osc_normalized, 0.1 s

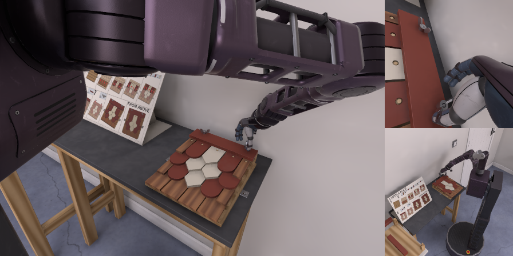R 482 -370 79, 0 0 -100, 92 39 0, 49, tips 9 6 104, 20 68 105, 6 68 105, -8 34 55, -18 33 50. Base. Camera -153 -272 475, 86 11 -50, 16 -98 6

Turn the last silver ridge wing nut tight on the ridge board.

[0.011, 0.017, 0.001, 0.000, 0.000, 0.000, -0.18, 0.009, 0.007, -0.003, 0.000, 0.000, 0.000, 0.000, 0.000, 0.000, 0.000, 0.000, 0.000, 0.000, 0.000, 0.000, 0.000, 0.000, 0.000]
